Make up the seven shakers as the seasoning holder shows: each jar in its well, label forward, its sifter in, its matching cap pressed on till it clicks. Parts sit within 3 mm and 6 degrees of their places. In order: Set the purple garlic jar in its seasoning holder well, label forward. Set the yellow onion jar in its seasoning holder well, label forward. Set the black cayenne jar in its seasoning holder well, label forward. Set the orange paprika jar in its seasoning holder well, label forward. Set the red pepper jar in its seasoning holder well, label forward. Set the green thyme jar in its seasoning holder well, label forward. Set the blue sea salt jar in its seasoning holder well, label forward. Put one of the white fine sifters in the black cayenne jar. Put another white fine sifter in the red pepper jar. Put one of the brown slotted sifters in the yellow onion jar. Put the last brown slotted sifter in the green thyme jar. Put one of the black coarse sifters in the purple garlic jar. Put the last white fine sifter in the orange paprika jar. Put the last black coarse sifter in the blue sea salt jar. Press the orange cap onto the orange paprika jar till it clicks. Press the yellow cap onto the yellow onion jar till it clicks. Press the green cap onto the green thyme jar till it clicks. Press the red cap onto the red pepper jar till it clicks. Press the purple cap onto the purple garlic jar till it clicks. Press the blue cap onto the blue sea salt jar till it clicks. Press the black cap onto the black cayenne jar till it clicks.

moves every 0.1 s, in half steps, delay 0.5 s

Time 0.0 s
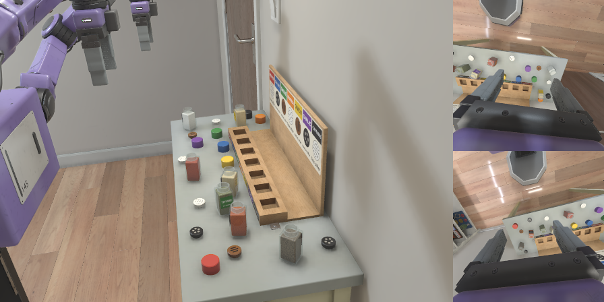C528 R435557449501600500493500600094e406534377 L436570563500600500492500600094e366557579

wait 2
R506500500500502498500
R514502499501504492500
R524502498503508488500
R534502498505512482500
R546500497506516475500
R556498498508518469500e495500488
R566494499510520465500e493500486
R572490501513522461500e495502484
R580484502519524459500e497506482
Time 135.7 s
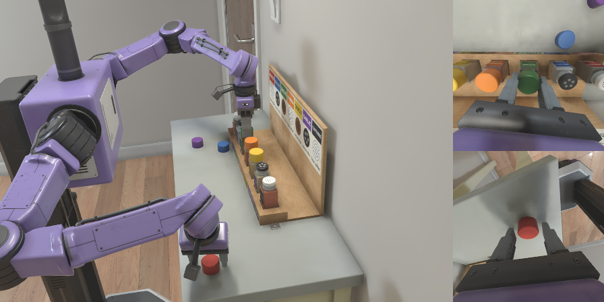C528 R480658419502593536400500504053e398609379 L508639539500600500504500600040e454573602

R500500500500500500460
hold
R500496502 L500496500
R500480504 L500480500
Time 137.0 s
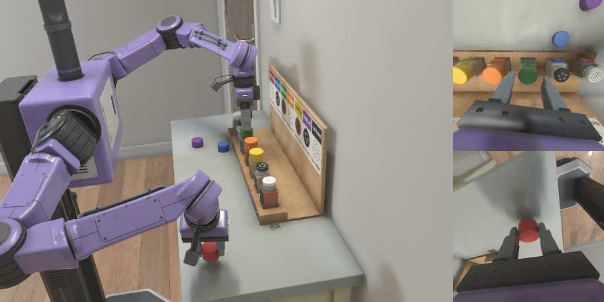C528 R481651424502594535400500505040e401606379 L508630540501600500504500600054e452568602

R519470621502508500500 L507516622494528478500e424552582
R519470621502508500500 L507518622492528478500e421560574
R517470623502508500500 L507524622493528480500
R519472623502508500500 L507528622493528480500
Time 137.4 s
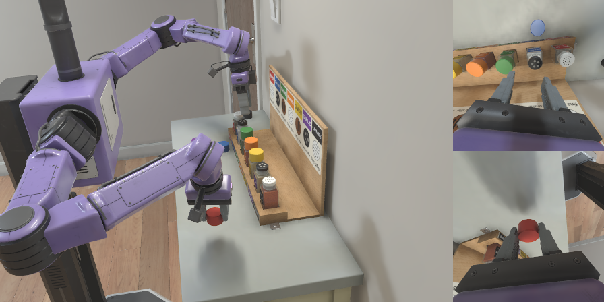C528 R484643445504594535400500510040e414598378 L510624556511599498518500598054e443570616

R519472623502508500500 L506532620493528480500
R521474621500508498500 L506536616491528481500
R519474623502508498500 L506542614489528483500
R519476623502508498500e571450599 L504548610489526483500
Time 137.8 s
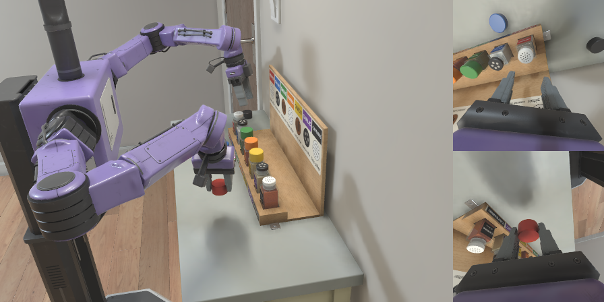C528 R487637467505594535401500515040e432585383 L511627579524597491536500593054e429579632

R519476623502508500500e563460604 L503558602489524485500
R521478623502508500500e558466608 L502566588491520487500
R521478623502508500500e548470613 L502564560493514490500
R521480625502508498500e540474615 L502552534498508494500
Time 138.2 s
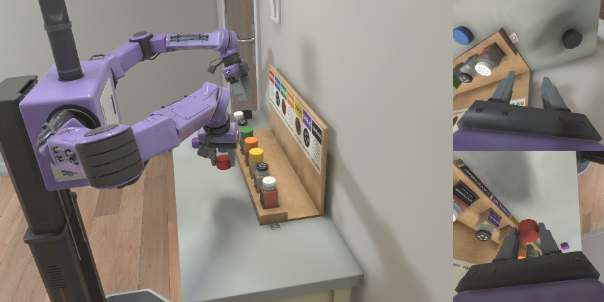C528 R491633490506594534402499520040e450572396 L512632601533592480552500586054e415587640

R519482623502508498500e532480618 L501532512
R519482625502508498500e524486619
R519482623502508500500e519494621
R521484625502508498500e511502622
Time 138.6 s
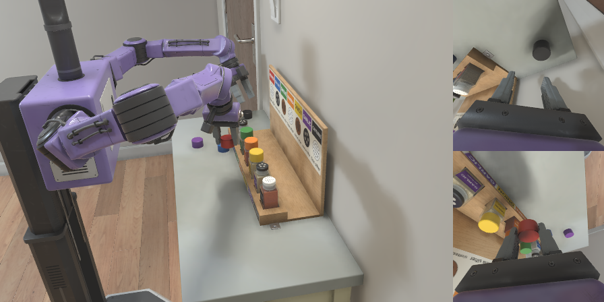C528 R494629512508594534403500524040e462563415 L513642620537587468564501577054e409592643

R521488625502508498500e505510622
R521492625502508498500e497518625 L500500500
R521496621502508498500e491526623
R520504613502508498500e484536617
